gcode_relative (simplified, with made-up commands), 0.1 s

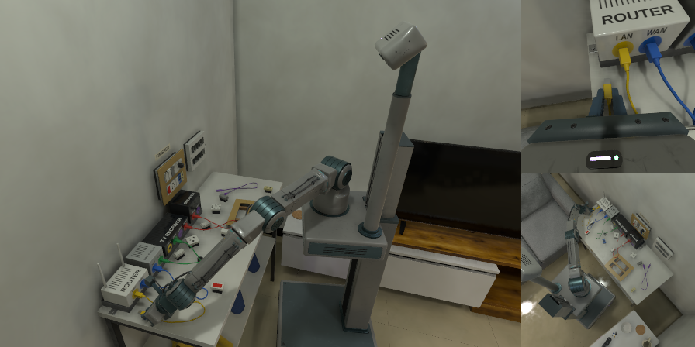R 688 472 17, 66 -18 -73, -26 -96 0, 14. Camera 262 1116 961, 7 -86 -51, -100 -9 1

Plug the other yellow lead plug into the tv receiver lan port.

G91 G1 X0.1 Y0.1 Z4.5 A0.0 B0.0 C0.0 S0.0
